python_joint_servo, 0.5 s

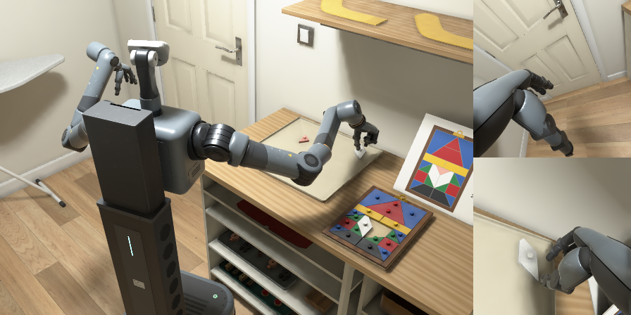R joints 25 63 -14 79 39 -71 48, 620 -584 70, -1 0 -100, 76 -65 -1, 14, tips 17 25 124, 25 68 125, 6 44 75, -13 40 67. L joints 8 49 31 131 58 -108 16, 451 426 228, 0 0 -100, -100 0 0, 96, tips 17 13 122, 29 -106 123, 6 -107 125, -18 -107 121. Torso joints 575. Base. Camera -999 -796 1105, 74 36 -57, 42 -91 -3
right.servo_j([0.428, 1.108, -0.245, 1.387, 0.675, -1.237, 0.833])
right.gripper.move(0.014)
right.move_thumb(0.017, 0.025, 0.124)
right.move_index(0.025, 0.068, 0.125)
right.move_middle(0.006, 0.044, 0.075)
right.move_ring(-0.013, 0.040, 0.067)
left.servo_j([0.133, 0.853, 0.542, 2.285, 1.008, -1.889, 0.277])
left.gripper.move(0.096)
left.move_thumb(0.017, 0.013, 0.122)
left.move_index(0.029, -0.106, 0.123)
left.move_middle(0.006, -0.107, 0.125)
left.move_ring(-0.018, -0.107, 0.121)
torso.move(0.575)
base.move(0.000, 0.000, 0.000)

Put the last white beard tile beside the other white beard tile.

right.servo_j([0.575, 1.019, -0.339, 1.199, 0.671, -1.136, 0.713])
right.gripper.move(0.015)
right.move_index(0.026, 0.068, 0.125)
left.servo_j([0.134, 0.853, 0.541, 2.283, 1.009, -1.889, 0.277])
